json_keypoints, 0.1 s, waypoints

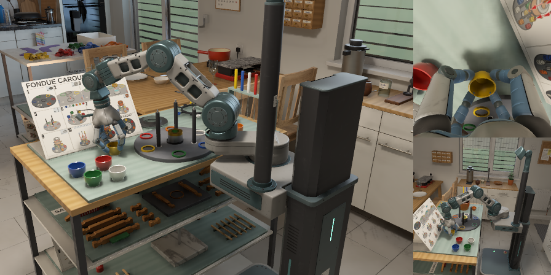R 533 343 49, -12 -14 -98, 16 -98 12, 51, tips 0 -35 157, 35 0 157, 0 35 158, -35 0 157. Base. Camera -762 990 673, 70 -60 -39, -65 -76 1
{"arm": {"points": [547.0, 359.7, 166.8, 527.4, 378.2, 44.6, 538.5, 308.6, 52.9], "thumb": [0.0, -34.8, 157.0], "index": [35.2, 0.0, 157.4], "middle": [0.0, 35.2, 157.6], "ring": [-35.0, 0.0, 157.3]}, "base": [0.0, 0.0, 0.000]}

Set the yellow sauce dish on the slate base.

{"arm": {"points": [531.5, 343.0, 192.2, 512.4, 351.3, 70.8, 526.9, 297.5, 77.8], "thumb": [0.0, -23.7, 153.2], "index": [17.3, 0.0, 150.4], "middle": [0.0, 16.3, 150.5], "ring": [-17.5, 0.0, 150.7]}, "base": [0.2, 0.0, -0.001]}
